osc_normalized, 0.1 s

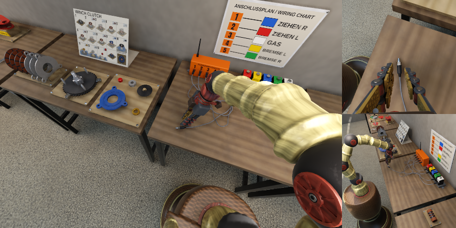R 397 286 95, -14 31 -94, 91 42 0, 25. Base. Camera 38 219 735, 48 20 -85, 38 -93 0

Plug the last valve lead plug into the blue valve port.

[0.001, 0.001, -0.051, -0.001, 0.001, 0.004, 0.63, 0.000, 0.000, 0.000]
